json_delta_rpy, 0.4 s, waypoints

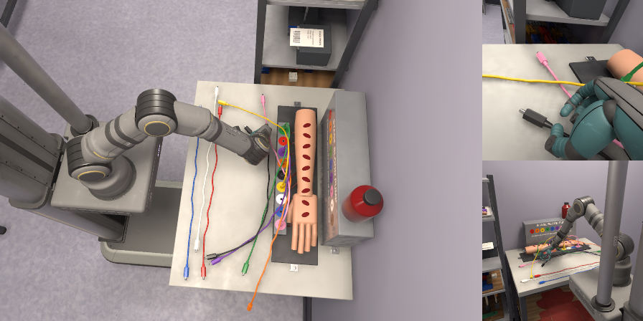R 483 211 840, -40 27 -88, 71 70 -11, 6, tips 14 26 90, 15 52 91, 5 36 62. Base. Camera 485 -286 1901, -3 35 -94, 100 8 -1

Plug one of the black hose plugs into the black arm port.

{"arm": {"position": {"x": -8.8, "y": 6.0, "z": -22.0}, "thumb": {"thumb_x": 0.0, "thumb_y": 0.4, "thumb_z": -0.8}, "index": {"index_x": -0.5, "index_y": 0.1, "index_z": 0.0}, "middle": {"middle_x": 0.5, "middle_y": 0.1, "middle_z": -0.3}}, "base": {"forward": 0.0, "left": -0.1, "turn_left": 0.0}}
